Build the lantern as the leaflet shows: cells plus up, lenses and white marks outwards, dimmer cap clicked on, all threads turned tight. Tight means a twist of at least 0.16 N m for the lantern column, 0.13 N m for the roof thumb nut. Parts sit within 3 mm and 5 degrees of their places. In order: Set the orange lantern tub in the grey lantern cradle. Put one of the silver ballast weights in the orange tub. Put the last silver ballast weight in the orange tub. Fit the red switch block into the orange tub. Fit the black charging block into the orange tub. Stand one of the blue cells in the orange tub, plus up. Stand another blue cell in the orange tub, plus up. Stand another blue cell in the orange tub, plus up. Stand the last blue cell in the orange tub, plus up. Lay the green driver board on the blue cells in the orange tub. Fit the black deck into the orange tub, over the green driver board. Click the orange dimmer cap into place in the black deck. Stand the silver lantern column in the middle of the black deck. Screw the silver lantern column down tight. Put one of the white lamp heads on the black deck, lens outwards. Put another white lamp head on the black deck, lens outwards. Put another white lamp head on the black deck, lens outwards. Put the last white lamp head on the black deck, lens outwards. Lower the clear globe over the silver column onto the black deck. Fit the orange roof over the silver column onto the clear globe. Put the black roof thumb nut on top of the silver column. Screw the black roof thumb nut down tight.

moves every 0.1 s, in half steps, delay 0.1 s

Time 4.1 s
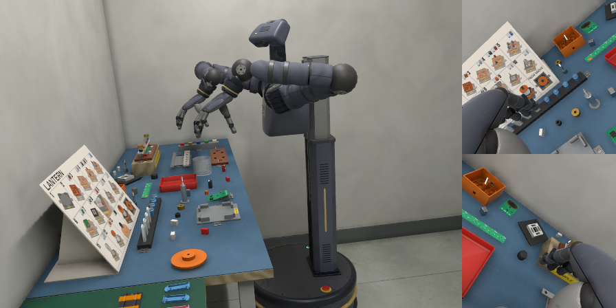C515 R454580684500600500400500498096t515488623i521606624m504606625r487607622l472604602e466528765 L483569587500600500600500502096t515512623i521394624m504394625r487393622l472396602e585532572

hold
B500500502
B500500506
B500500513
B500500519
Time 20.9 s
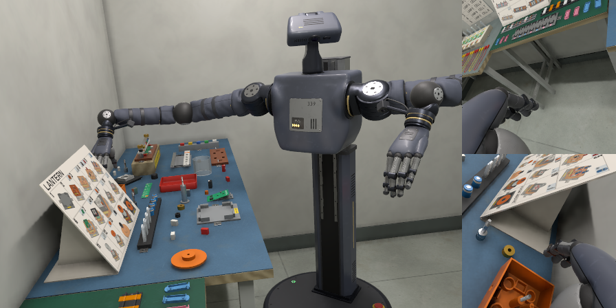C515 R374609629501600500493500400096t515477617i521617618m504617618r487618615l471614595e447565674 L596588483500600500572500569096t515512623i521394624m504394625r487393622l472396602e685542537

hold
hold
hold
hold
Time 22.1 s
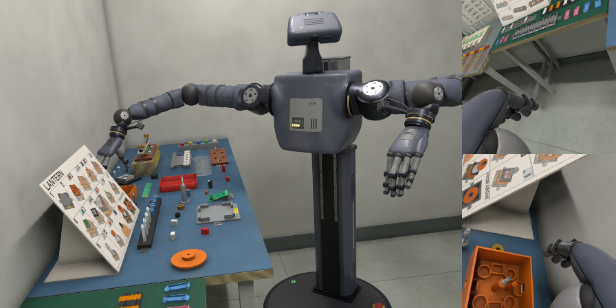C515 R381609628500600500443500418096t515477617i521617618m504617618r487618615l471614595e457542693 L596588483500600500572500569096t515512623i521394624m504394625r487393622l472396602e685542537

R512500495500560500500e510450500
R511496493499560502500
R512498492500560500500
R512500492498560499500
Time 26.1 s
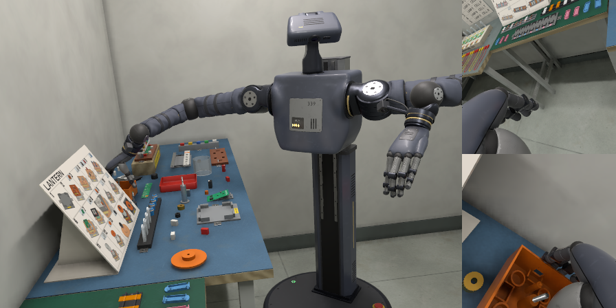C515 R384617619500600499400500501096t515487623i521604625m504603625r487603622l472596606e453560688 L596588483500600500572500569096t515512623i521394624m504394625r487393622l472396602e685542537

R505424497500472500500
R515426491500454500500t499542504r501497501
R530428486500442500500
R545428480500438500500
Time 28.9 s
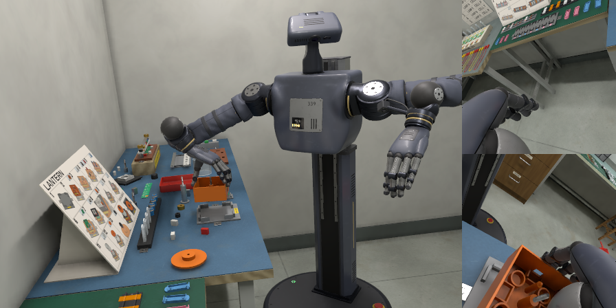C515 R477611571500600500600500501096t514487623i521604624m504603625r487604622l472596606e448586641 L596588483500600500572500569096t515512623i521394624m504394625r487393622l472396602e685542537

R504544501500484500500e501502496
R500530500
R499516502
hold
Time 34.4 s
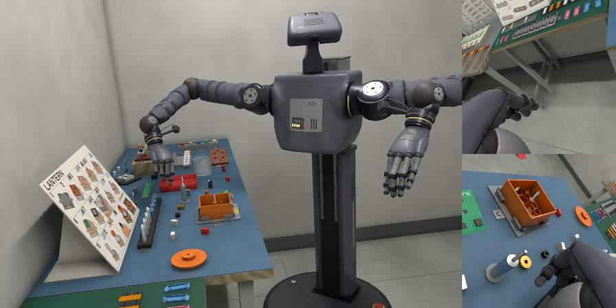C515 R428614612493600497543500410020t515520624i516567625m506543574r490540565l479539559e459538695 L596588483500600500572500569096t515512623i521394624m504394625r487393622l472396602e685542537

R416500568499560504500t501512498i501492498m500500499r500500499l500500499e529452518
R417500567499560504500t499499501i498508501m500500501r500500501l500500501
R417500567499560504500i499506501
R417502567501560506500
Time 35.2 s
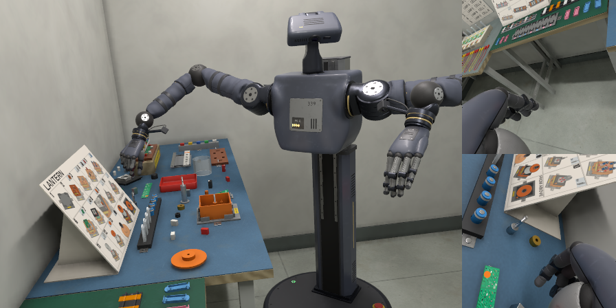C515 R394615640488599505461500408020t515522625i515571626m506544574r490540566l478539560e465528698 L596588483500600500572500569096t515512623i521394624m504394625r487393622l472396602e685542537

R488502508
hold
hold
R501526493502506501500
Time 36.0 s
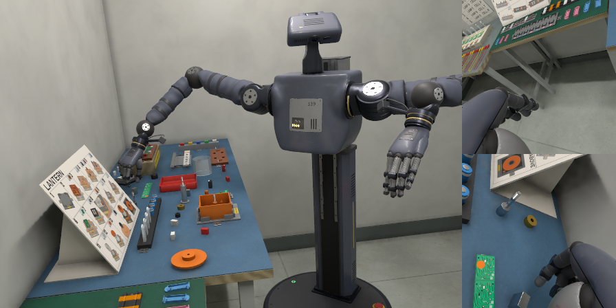C515 R393626639488599507452500412020t515522625i515571626m506544574r490540566l478539560e461532695 L596588483500600500572500569096t515512623i521394624m504394625r487393622l472396602e685542537

R502524501
R500512500
hold
hold
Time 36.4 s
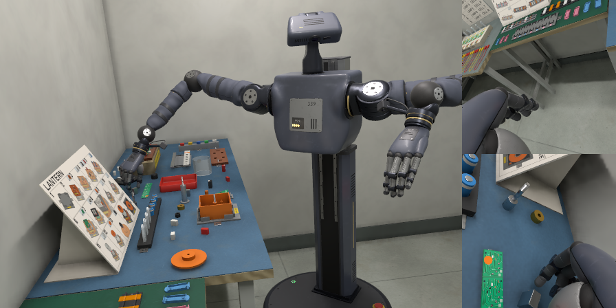C515 R393629639488599507452500412020t515522625i515571626m506544574r490540566l478539560e460534695 L596588483500600500572500569096t515512623i521394624m504394625r487393622l472396602e685542537

hold
hold
Re504508508
Re505516512
Re507518514
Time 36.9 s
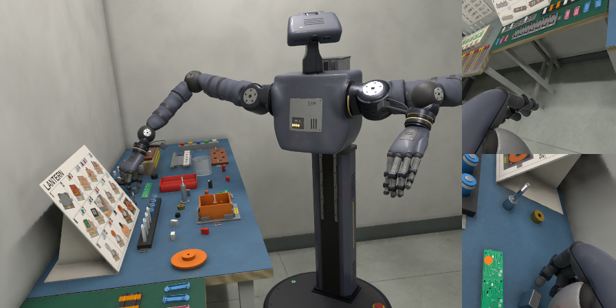C515 R393629639488599507452500412020t515522625i515571626m506544574r490540566l478539560e461536696 L596588483500600500572500569096t515512623i521394624m504394625r487393622l472396602e685542537

Re507518514
hold
Re507514511
Re507522514
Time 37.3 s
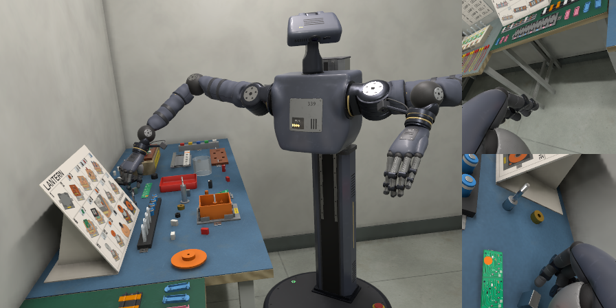C515 R393629639488599507452500412020t515522625i515571626m506544574r490540566l478539560e462539698 L596588483500600500572500569096t515512623i521394624m504394625r487393622l472396602e685542537

Re505524512
Re507516511
Re505520509
hold
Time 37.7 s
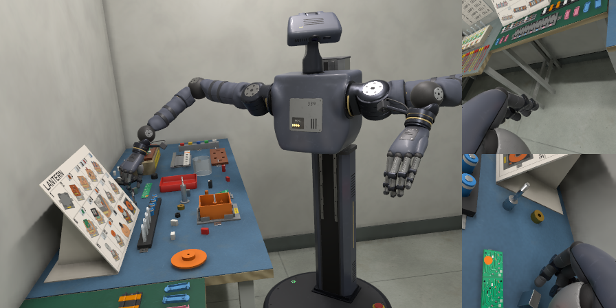C515 R393629639488599507452500412020t515522625i515571626m506544574r490540566l478539560e463544701 L596588483500600500572500569096t515512623i521394624m504394625r487393622l472396602e685542537

Re505520509
hold
Re505518507
Re507524511
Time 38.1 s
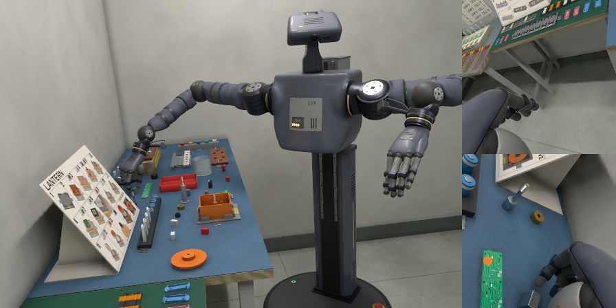C515 R393629639488599507452500412020t515522625i515571626m506544574r490540566l478539560e464547702 L596588483500600500572500569096t515512623i521394624m504394625r487393622l472396602e685542537

hold
Re505518507 Le502496501
Re506524508
Re508524509 Le501508498
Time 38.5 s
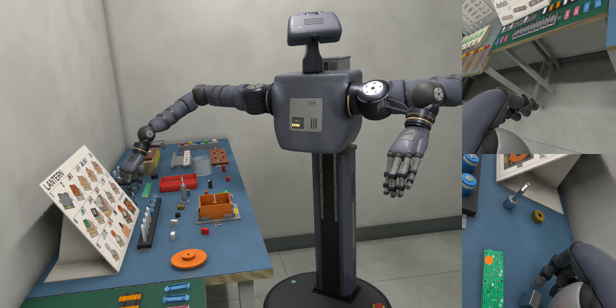C515 R393629639488599507452500412020t515522625i515571626m506544574r490540566l478539560e465550704 L596588483500600500572500569096t515512623i521394624m504394625r487393622l472396602e685542537

Rt500508500i500493500
R500500500t500513500i500488500e503508503
R503504503500500500500t500506500i500494500e503508503 Le502500501
Rt501507498i501493498m500500499r500500499l500500499
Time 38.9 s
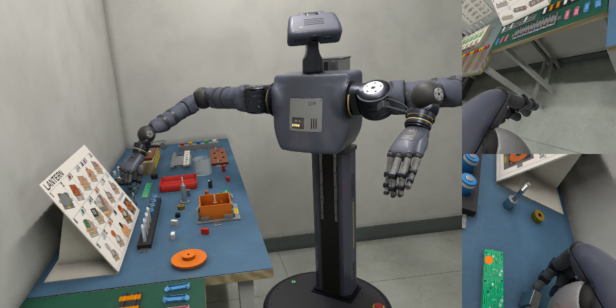C515 R393630639488599507452500412008t515530625i515563626m506544574r490540566l478539560e466554705 L596588483500600500572500569096t515512623i521394624m504394625r487393622l472396602e685543537

Rt501510496i502490496m500500497r500500497l501500497
Rt501514495i502487495
Rt501513496m500500497r500500497l501501497
Rm500500497r500500497l501500497
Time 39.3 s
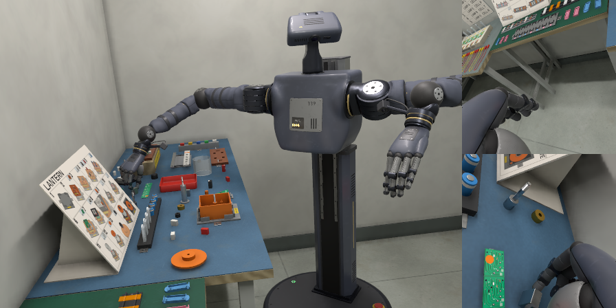C515 R393630639488599507452500412006t515532624i516562625m506544571r490540563l479539557e467555705 L596588483500600500572500569096t515512623i521394624m504394625r487393622l472396602e685543537

R500492500m500500497r500500497l501500498
R500472500m500500497r500500497l500500498
R503452497
R506432487m500500497r500501497l500500498
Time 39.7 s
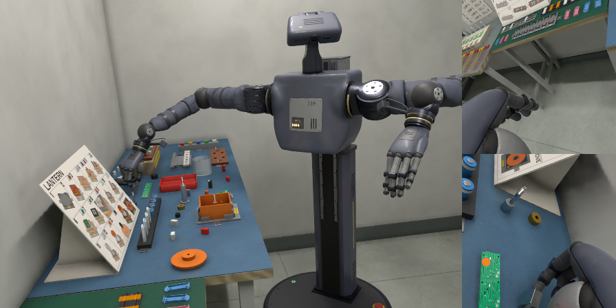C515 R393624639488599507452500412006t515532624i516561625m507544567r490540559l479540554e468554706 L596588483500600500572500569096t515512623i521394624m504394625r487393622l472396602e685543537

R520432470500502497500
R547452446m500500497l500501498
R568472429501502496500
R578482424501502496500m500501498r499501499e494500492
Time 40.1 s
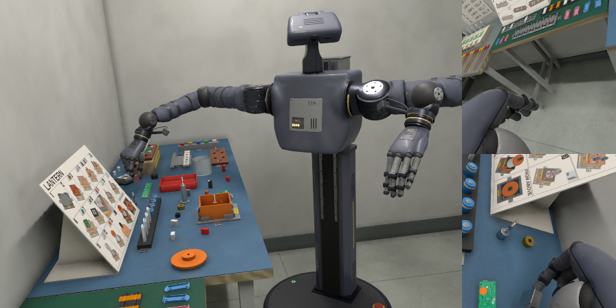C515 R402613629490599507451501413006t515532624i516561625m507544564r490541557l478540552e469553707 L596588483500600500572500569096t515512623i521394624m504394625r487393622l472396602e685543537

R580488424501502496500e489504488
R582488425501502496500m500501499r500502499l500501499e484502485
R582490428501502496500e478500479
R584492429499502494500
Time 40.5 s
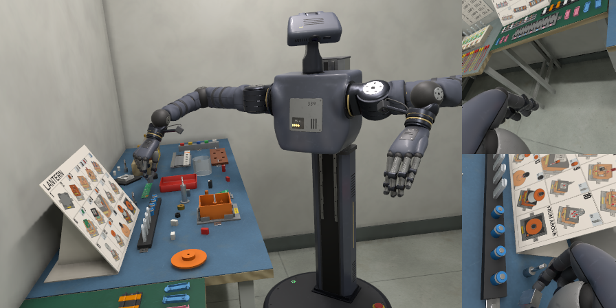C515 R420611612492599508450503414007t515532624i516561625m507545563r490542556l478541551e465553703 L596588483500600500572500569096t515512623i521394624m504394625r487393622l472396602e685543537

R584492429499502494500
R584492429499502494500
R585492430
R585494430501502496500
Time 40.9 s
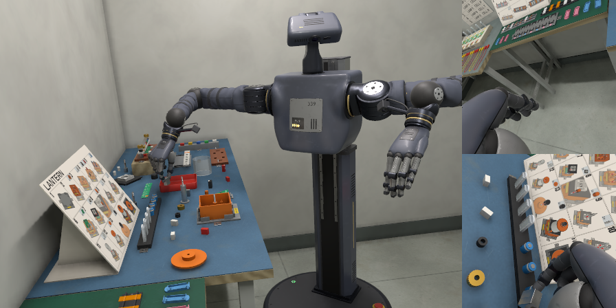C515 R438609597496600508449504414007t515532624i516561625m507545563r490543556l478542551e457553695 L596588483500600500572500569096t515512623i521394624m504394625r487393622l472396602e685543537

R587494429501502496500
R587494429501502496500
R585494430499502494500e452496404
R584494432499502494500e456494392
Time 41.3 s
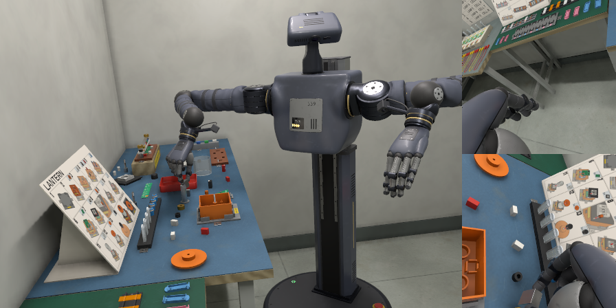C515 R457608581499600508448507415007t515532624i515561625m507545563r490543556l478542551e447553676 L596588483500600500572500569096t515512623i521394624m504394625r487393622l472396602e685543537

R587494432501502496500e464494383
R588494433501502496500e473496375
R587494432500502497500e483496370
R587496432500502497500e496496365
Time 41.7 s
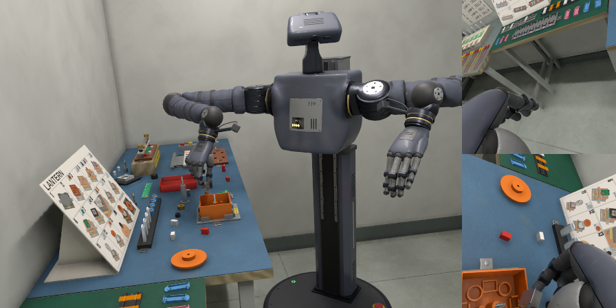C515 R476607566502600509446508416007t515532624i515561625m507545563r490543556l478542551e440552649 L596588483500600500572500569096t515512623i521394624m504394625r487393622l472396602e685543537

R587496434499502494500e508498367
R589496436e520496372
R589496436501502496500e527498375
R589496436501502496500e542498376
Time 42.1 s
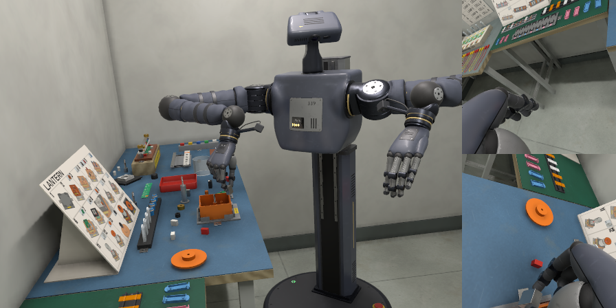C515 R495606552505599509445510417007t515532624i515561625m507545563r490543556l478542551e444551621 L596588483500600500572500569096t515512623i521394624m504394625r487393622l472396602e685543537

R590496434498502496500
R589496436498502496500
R590496437499502494500
R591498440e567502408
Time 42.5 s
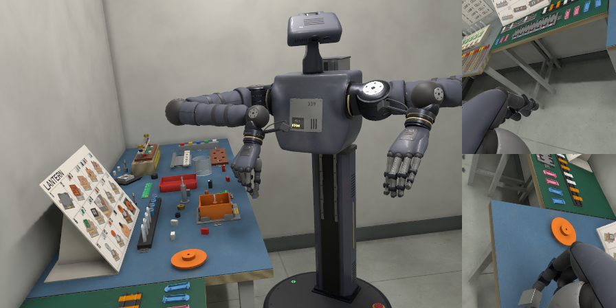C515 R515605537509599509444512418007t515532624i515561625m507545563r490543556l478542551e455552597 L596588483500600500572500569096t515512623i521394624m504394625r487393622l472396602e685543537

R591500440500502497500e572500415
R591498440498502496500e577502421
R590498444499502494500e576504433
R578498452e570502446
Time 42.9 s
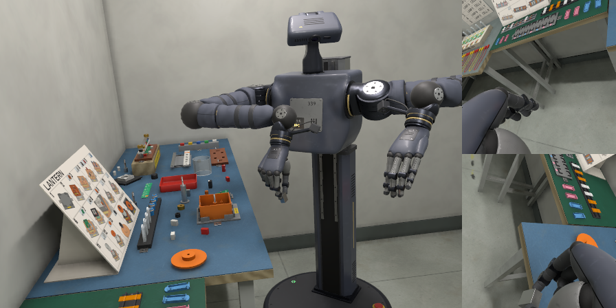C515 R535605524511599509444514419007t515532624i515561625m507545563r490543556l478542551e472552580 L596588483500600500572500569096t515512623i521394624m504394625r487393622l472396602e685543537

R563500464500502497500e560502458
R546500475
R530500486
R514500493498500499500
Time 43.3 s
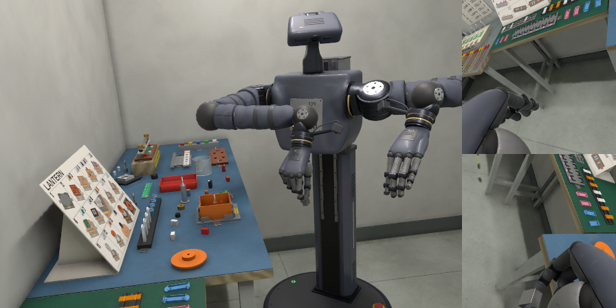C515 R545605518513599509443515419007t515532624i516561625m507545563r490543556l478542551e482553573 L596588483500600500572500569096t515512623i521394624m504394625r487393622l472396602e685543537

hold
hold
R499498502
hold
R499498502
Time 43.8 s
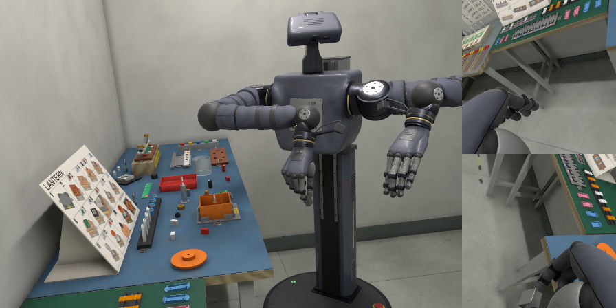C515 R546605518513599509443515419007t515532624i515561625m507545563r490543556l478542551e482553573 L596588483500600500572500569096t515512623i521394624m504394625r487393622l472396602e685543537

hold
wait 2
B500500496
B500500487
B500500475
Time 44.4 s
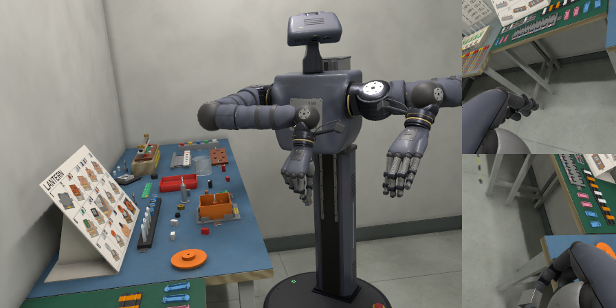C515 R545605518513599509442515420007t515532624i516561625m507545563r490543556l478542551e482553573 L595588483500600500572500569096t515512623i521394624m504394625r487393622l472396602e685543537

R496498502 L496500502 B500500464
B500500455
B500500447
R497500500t502513496i502489497r499501500 L497498500 B500500439
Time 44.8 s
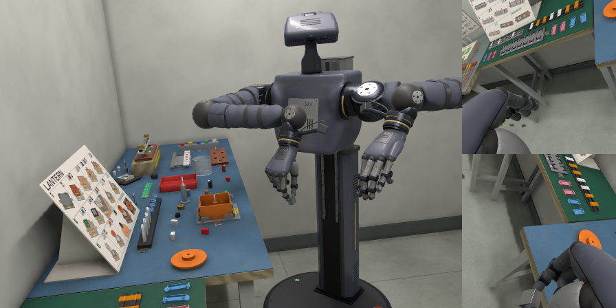C515 R530605524514599507432515428007t515532624i516561625m507545563r490543556l478542551e475553587 L575588482500600500581500558096t515512623i521394624m504394625r487393622l472396602e671543522

B500500432
L497500500 B500500427
B500500423
B500500421
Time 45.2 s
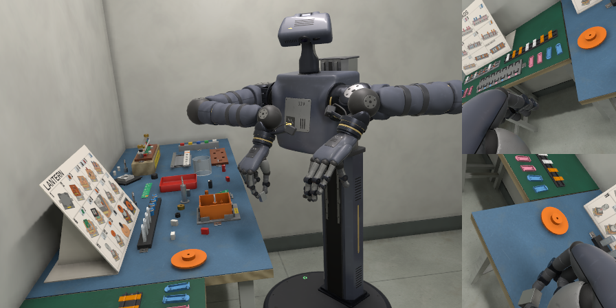C515 R509605537515599504418515445006t515532624i516562625m507545563r490543556l478542551e469553611 L544588486500600500592500539096t515512623i521394624m504394625r487393622l472396602e646543505

B500500421
B500500422
B500500423
B500500427
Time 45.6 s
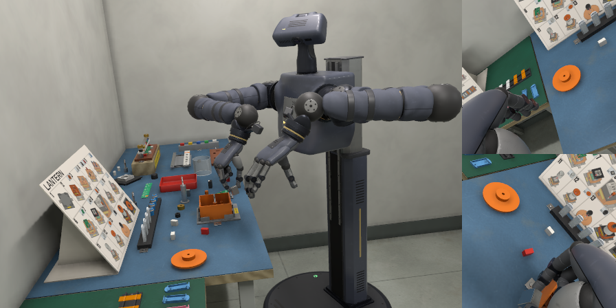C515 R490605556516599500407515465006t515532624i516562625m507545563r490543556l478542551e469553637 L512588498500600500599500517096t515512623i521394624m504394625r487393622l472396602e616543492

B500500433
B500500440
B500500448
B500500457
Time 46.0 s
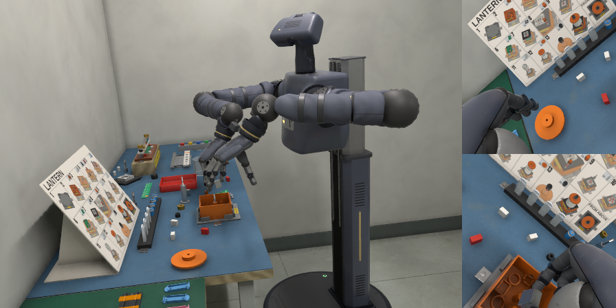C515 R479605573515599497403515483006t515532624i516562625m507545563r490543556l478542551e473553657 L490588513500600500600500498096t515512623i521394624m504394625r487393622l472396602e590543488

B500500466
L503500500 B500500476
R501500498 L504500498 B500500488
R503500497
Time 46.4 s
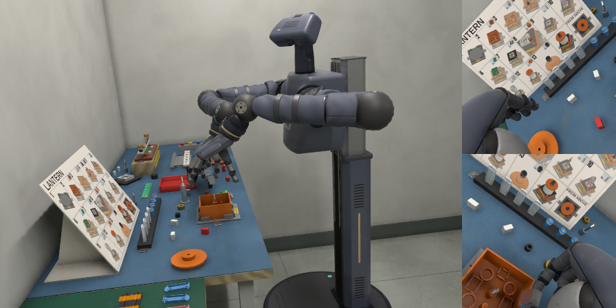C515 R475605581515599496402515491006t515532624i516562625m507545563r490543556l478542551e476553665 L482588520500600500600500490096t515512623i521394624m504394625r487393622l472396602e580543487

hold
L501500498
hold
hold
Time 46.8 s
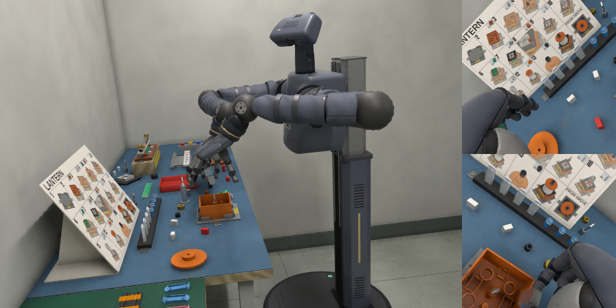C515 R476605581515599496402515491006t515532624i516562625m507545563r490543556l478542551e476553665 L482588520500600500600500491096t515512623i521394624m504394625r487393622l472396602e581543487

R500512500
R501526498
R503542497
R501550498e503544500
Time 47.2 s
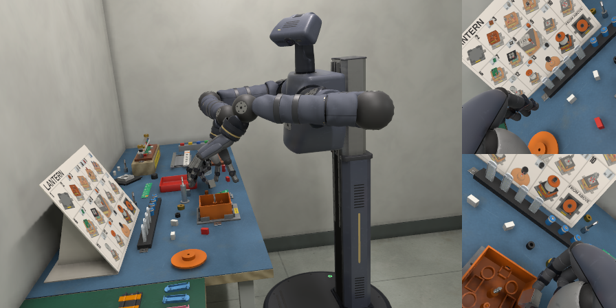C515 R476611580515599496402515491006t515532624i516562625m507545563r490543556l478542551e476556664 L482588520500600500600500491096t515512623i521394624m504394625r487393622l472396602e581543487

R501552498e504554501
R501548498e506546499
R501538498e506536499
R501526498e504528501
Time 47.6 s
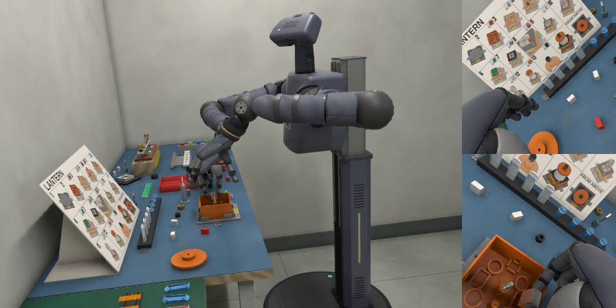C515 R476621580515599496402515490006t515532624i516562625m507545563r490543556l478542551e477566664 L482588520500600500600500491096t515512623i521394624m504394625r487393622l472396602e581543487

R503514500500498500500e503516500
hold
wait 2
R499502502
R499506502
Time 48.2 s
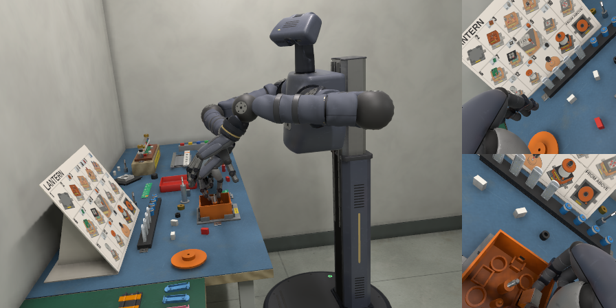C515 R476623580515599496402515490006t515532624i516562625m507545563r490543556l478542551e477568664 L482588520500600500600500491096t515512623i521394624m504394625r487393622l472396602e581543487

R500510503500502500500
R500508503
R499504502
R496502502
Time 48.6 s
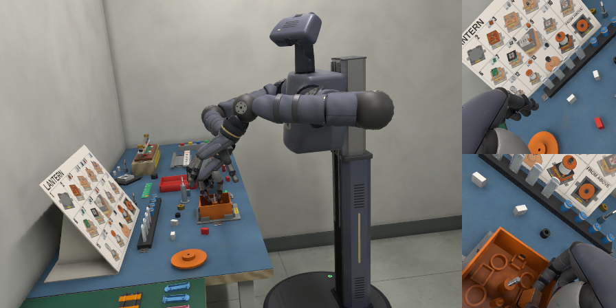C515 R476624580515599496402515490006t515532624i516562625m507545563r490543556l478542551e477569664 L482588520500600500600500491096t515512623i521394624m504394625r487393622l472396602e581543487

R496502505e503516503
R500504500508500509500e509524486
R507506495516502515500
R508508491519502518500
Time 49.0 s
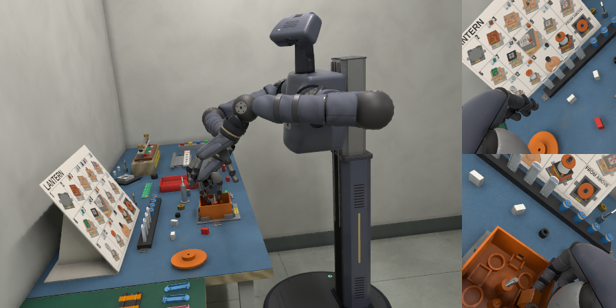C515 R476625580511599500401511491006t516532624i516562625m507545563r490543556l478542551e479572661 L482588520500600500600500491096t515512623i521394624m504394625r487393622l472396602e581543487

R508510491517502517500e514508457
R506510492514500514500e516520464
R505506497510500510500e513516475
R504502498
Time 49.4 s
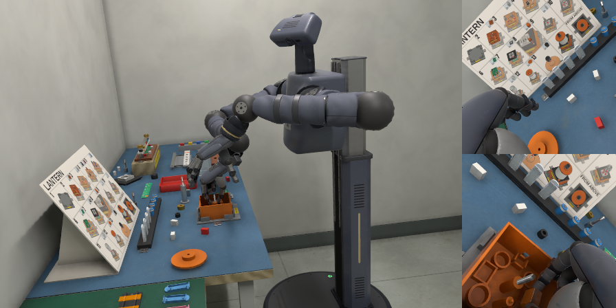C515 R477627579500599512400501493006t515532624i516562625m507545563r490543556l478542551e482574653 L482588520500600500600500491096t515512623i521394624m504394625r487393622l472396602e581543487

R501500498502500501500
hold
hold
Lm500501500
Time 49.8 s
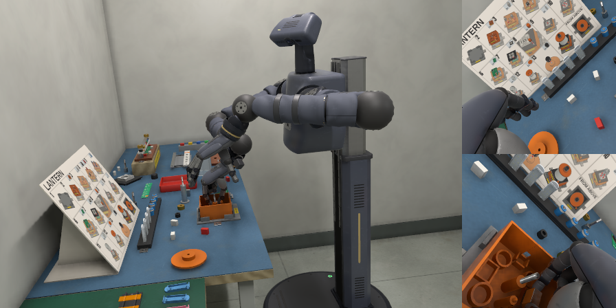C515 R477627579499599513400500493006t515532624i516562625m507545563r490543556l478542551e482574653 L482588520500600500600500491096t515512623i521394624m504394625r487393622l472396602e581543487

Li498500500m500515500r500508501l500501501
Li496500500m500547485r500538496l502520507
Li495500500m501555465r502563471l505552498
Lm502540454r502552451l507562471
Li498500500m502516465r502525452l505540452
